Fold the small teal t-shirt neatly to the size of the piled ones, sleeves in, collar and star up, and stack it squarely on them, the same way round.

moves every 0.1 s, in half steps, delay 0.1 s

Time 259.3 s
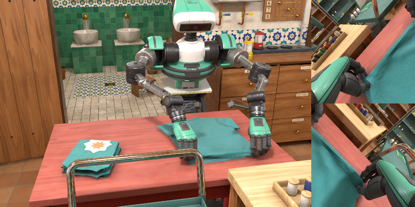C521 R535653508500600493540493409017t515531625i521563625m504563625r487563621l472565609e478595604 L600654517501600493512507599018t515470625i521437625m504437625r488437622l473435609e633602624

R497500495t500498500i500502500m500502500r500502500l500502500 L504498499t500502500i500498500m500497500r500498500l500498500
R495498495t500493500i500506500m500507500r500507500l500507500 L507496497t500507500i500493500m500493500r500493500l500493500
R495496495t500499500i500501500m500501500r500502500l500502500 L507496497t500503500i500498500m500497500r500497500l500497500
R492496497t500494500i500506500m500506500r500507500l500506500 L507498497t500507500i500493500m500493500r500493500l500493500
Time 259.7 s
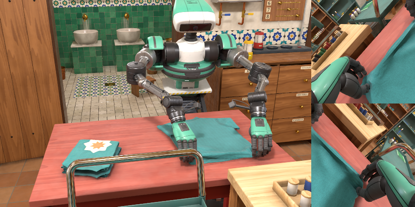C521 R534653507501600493540493409028t515525625i521568625m504568625r487569622l472571609e479595604 L601653516501600493512507599028t515475624i521431625m504432625r488431622l472429609e632602624

R492494497t500499500i500502500m500501500r500501500l500501500 L506494499t500502500i500498500m500498500r500498500l500498500
R490472498t500493500i500507500m500507500r500506500l501506500e494482501 L508474499t500507500i500493500m500493500r500493500l500493500e504482499
R488448500t500498500i500501500m500501500r500501500l501501500e488472502 L510454502t500502500i500498500m500498500r500498500l500498500e510474500
R483436503500498500500t500493500i500506500m500506500r500506500l500506500e479470503 L516442504t500507500i500493500m500493500r500493500l500493500e514472502
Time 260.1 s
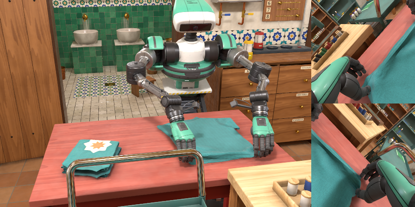C521 R532650507501600493540493409037t515521625i521573625m504573625r487574622l472575609e478592604 L603650516501600493511507599040t515480624i521426625m504426625r488425622l472423609e633599624

R477444507502496500500t500498500i500501500m500501500r500501500l500501500e475478504 L519446507t500502500i500498500m500498500r500498500l500498500e518478503
R470448510502494500500t500493500i500506500m500507500r500506500l500507500e469480507 L521450509502502500500t500506500i500495500m500495500r500495500l500495500
R465456515502492500500t500499500i500501500m500501500r500501500l500501500e462484510 L522456518504502501500t500502500i500498500m500498500r500498500l500499500
R456458523502490500500t500495500i500506500m500506500r500506500l500506500e451484517 L522456528504504501500t500504500i500496500m500496500r500496500l500496500
